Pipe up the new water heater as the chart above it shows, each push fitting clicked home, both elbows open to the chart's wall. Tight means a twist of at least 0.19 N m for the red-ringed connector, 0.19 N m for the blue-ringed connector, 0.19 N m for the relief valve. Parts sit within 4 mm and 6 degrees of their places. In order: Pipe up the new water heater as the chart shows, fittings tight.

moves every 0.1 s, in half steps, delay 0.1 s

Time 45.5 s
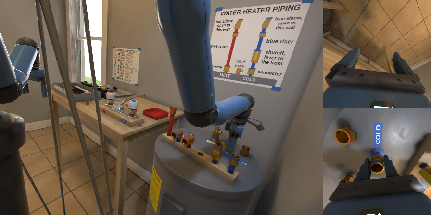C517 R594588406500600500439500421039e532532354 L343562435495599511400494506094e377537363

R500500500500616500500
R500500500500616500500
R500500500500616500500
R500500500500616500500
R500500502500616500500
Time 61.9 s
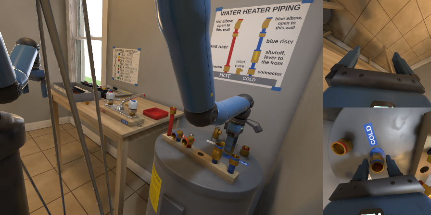C517 R593589406500600500457500410050e532532354 L343562435495599511400494506094e377537363

R500500500500476500500
hold
hold
hold
hold
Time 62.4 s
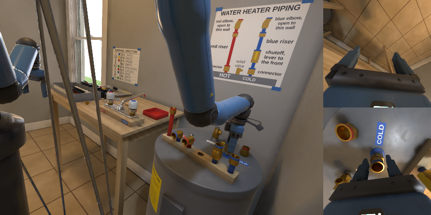C517 R593589406500600500466500406050e532532354 L343562435495599511400494506094e377537363

hold
hold
hold
R500500500500508500500
R500500500500550500500
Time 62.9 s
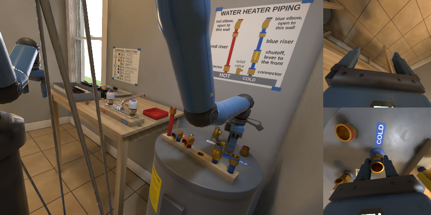C517 R593589406500600499464499407038e532532354 L343562435495599511400494506094e377537363

R500500500500594500500
R500500500500614500500
R500500500500616500500
R500500500500618500500
R500500500500618500500
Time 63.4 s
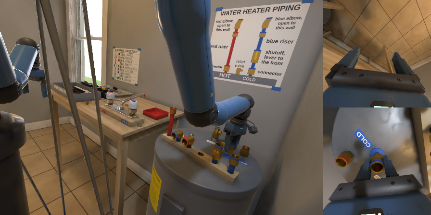C517 R593589406499600500400499491038e532532354 L343562435495599511400494506094e377537363

R500500500500618500500
R500500500500618500500
R500500500498618500500
R500500500498618500500
R500498500500618498500
